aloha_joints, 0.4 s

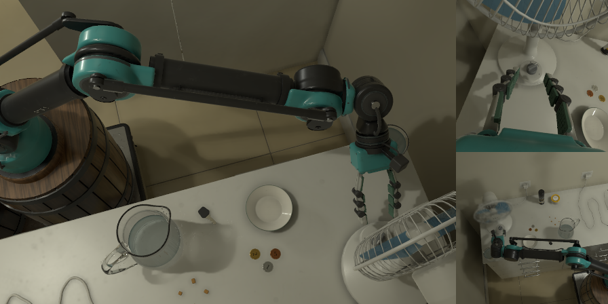R joints 18 51 105 -48 78 80, 990 -485 101, -3 -75 -66, -100 4 0, 55. Camera 643 -606 1106, 7 32 -95, 96 -27 -2
[0.310, 0.885, 1.830, -0.832, 1.368, 1.388, 0.48]

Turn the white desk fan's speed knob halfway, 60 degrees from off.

[0.267, 0.842, 1.786, -0.838, 1.400, 1.416, 0.48]
